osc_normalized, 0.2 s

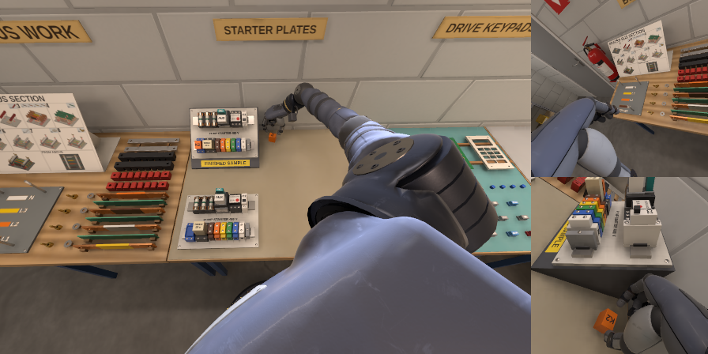R 553 -530 60, 0 0 -100, 86 50 0, 25, tips 15 19 125, 15 74 126, 7 43 74, -9 40 66, -21 39 60. L 495 359 431, 0 0 -100, -100 0 0, 96, tips 15 12 123, 21 -106 124, 4 -106 125, -13 -107 122, -28 -104 102. Base. Head -44 57. Camera 100 -48 727, 39 -37 -84, -69 -72 0

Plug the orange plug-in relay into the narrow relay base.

[0.000, 0.000, 0.000, 0.006, 0.002, 0.001, 0.49, 0.000, 0.000, 0.000, 0.000, 0.000, 0.000, 0.000, 0.000, 0.000, 0.000, 0.000, 0.000, 0.000, 0.000, 0.000, 0.000, 0.000, 0.000, 0.000, 0.000, 0.000, -1.00, 0.000, 0.000, 0.000, 0.000, 0.000, 0.000, 0.000, 0.000, 0.000, 0.000, 0.000, 0.000, 0.000, 0.000, 0.000, 0.000, 0.000, 0.000, 0.000, 0.000]
